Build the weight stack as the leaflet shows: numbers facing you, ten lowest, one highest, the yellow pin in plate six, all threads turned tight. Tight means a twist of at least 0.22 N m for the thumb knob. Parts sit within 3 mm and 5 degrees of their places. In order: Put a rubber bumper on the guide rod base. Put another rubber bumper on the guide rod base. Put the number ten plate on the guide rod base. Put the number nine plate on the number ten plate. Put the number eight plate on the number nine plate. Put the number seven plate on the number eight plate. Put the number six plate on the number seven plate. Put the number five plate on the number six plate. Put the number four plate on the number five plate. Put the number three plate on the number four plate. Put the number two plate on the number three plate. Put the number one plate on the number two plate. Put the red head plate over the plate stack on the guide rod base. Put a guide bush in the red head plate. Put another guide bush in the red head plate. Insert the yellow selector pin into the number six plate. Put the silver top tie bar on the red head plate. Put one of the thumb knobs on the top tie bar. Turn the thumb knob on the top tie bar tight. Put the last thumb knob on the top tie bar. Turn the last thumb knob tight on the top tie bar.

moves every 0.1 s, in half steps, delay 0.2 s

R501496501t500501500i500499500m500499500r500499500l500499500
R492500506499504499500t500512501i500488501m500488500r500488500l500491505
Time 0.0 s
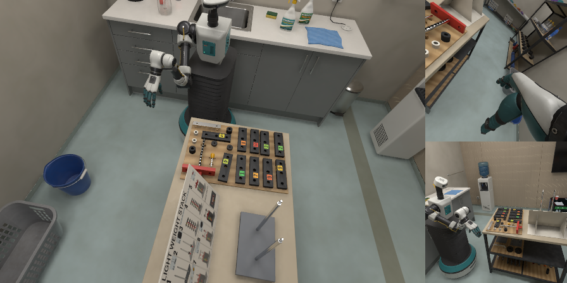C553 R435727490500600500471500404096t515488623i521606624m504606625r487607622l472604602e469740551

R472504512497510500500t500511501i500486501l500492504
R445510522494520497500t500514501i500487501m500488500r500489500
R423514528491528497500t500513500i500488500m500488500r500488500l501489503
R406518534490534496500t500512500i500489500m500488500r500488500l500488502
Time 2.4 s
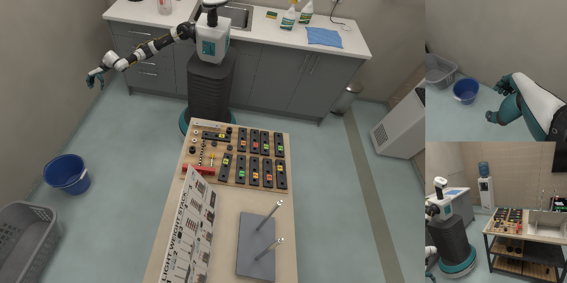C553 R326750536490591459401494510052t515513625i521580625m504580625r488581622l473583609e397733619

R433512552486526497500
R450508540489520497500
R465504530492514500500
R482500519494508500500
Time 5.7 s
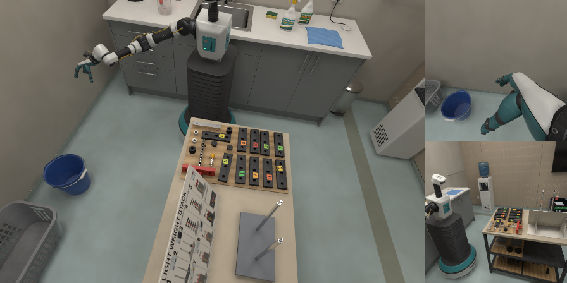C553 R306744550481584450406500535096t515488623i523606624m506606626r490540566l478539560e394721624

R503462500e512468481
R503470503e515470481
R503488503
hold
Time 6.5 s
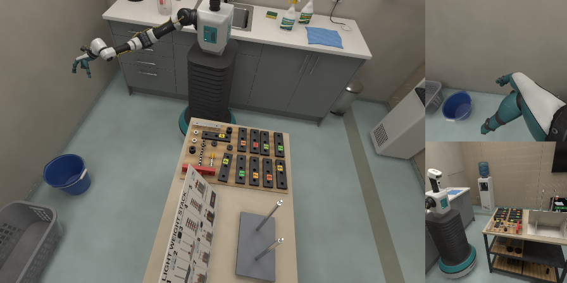C553 R306737549481585451406500535096t515488623i523606624m506606626r490540566l478539560e398713619

R504492504 B499503499
B496510498
B492521496
B489531494
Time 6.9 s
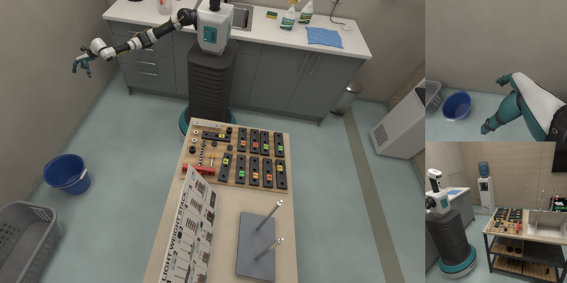C553 R306737550482585451407500536096t515488623i523606624m506606626r490540566l478539560e398712619

B485542492
B482549491
B480556490
B479559489
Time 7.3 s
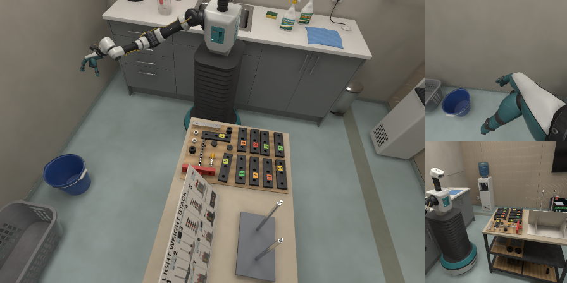C553 R320736555480585451407500537096t515488623i523606624m506606626r490540566l478539560e410712623

B478561488
B479559489
B480557489
B482551490
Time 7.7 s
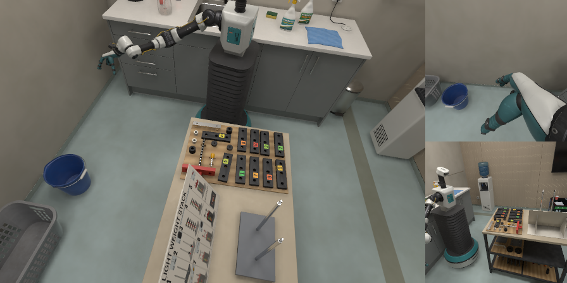C553 R345736562479585452409500540096t515488623i523606624m506606626r490540566l478539560e437712627

B484544491
B487535493
B491525496
B495514498
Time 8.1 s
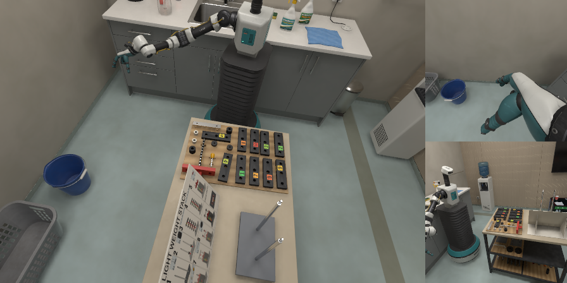C553 R365736568477585452410500543096t515488623i523606624m506606626r490540566l478539560e460712630

hold
hold
B500501500
B499502499
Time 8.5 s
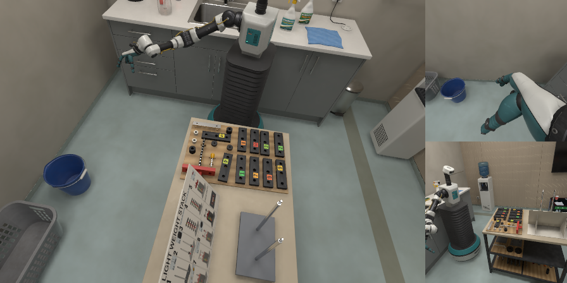C553 R370736569477585452410500543096t515488623i523606624m506606626r490540566l478539560e468712630

B498504499
B498505499
B498505499
B498506499
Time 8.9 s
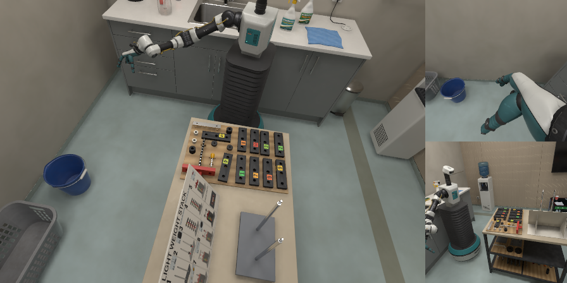C553 R371736570477585452410500544096t515488623i523606624m506606626r490540566l478539560e468712631

B498507499
B497507499
B497508498
B497509498
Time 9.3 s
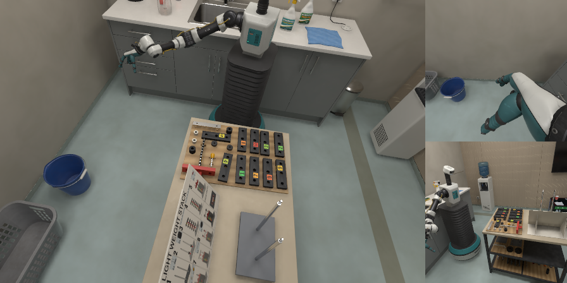C553 R374736570477585453410500544096t515488623i523606624m506606626r490540566l478539560e471712631

B497509498
B496509499
B496510498
B496510498
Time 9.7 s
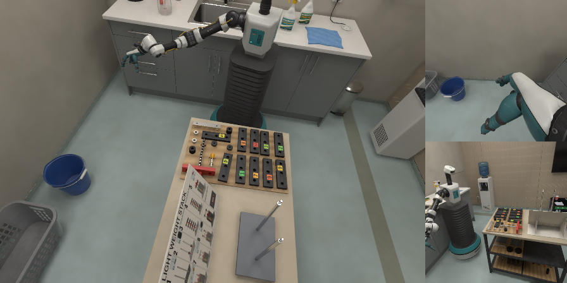C553 R377736571477585453410500544096t515488623i523606624m506606626r490540566l478539560e475712632

B496510498
B496510498
B496511498
B496511498
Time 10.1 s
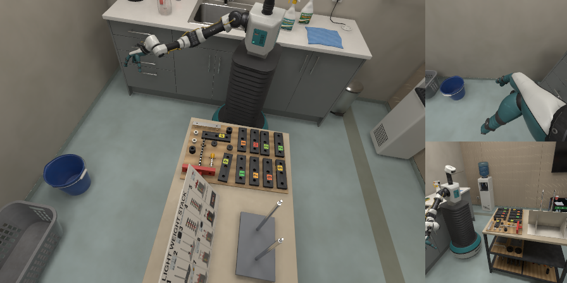C553 R382736572476585453411500545096t515488623i523606624m506606626r490540566l478539560e479712632

B497510498
B497510498
B496510498
B496510498
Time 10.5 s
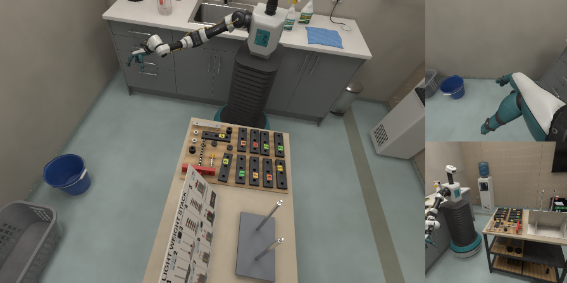C553 R386736573476585453411500545096t515488623i523606624m506606626r490540566l478539560e484712633

B497509498
B497508499
B497508499
B497507499
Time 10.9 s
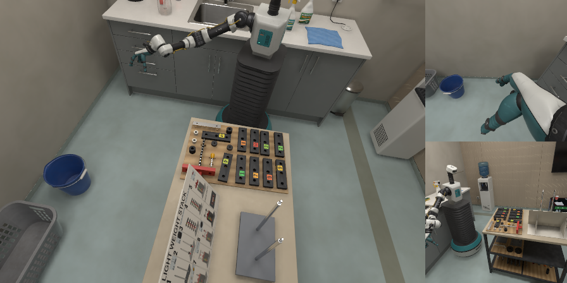C553 R390736574476585453411500546096t515488623i523606624m506606626r490540566l478539560e489712633

B498507498
B498506499
B498505499
B498504499
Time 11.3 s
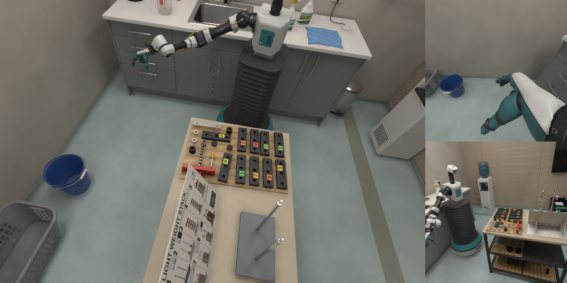C553 R393736575476585453411500546096t515488623i523606624m506606626r490540566l478539560e492712633

B499504499
hold
B499501500
hold
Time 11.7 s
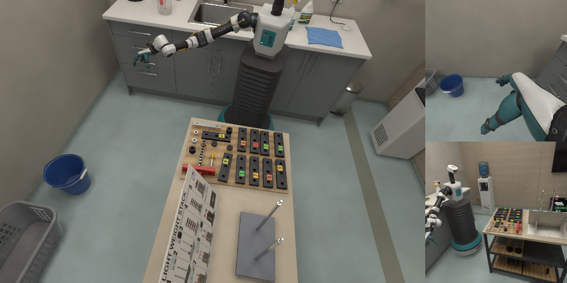C553 R395736575476585453411500546096t515488623i523606624m506606626r490540566l478539560e494712634

hold
hold
hold
hold
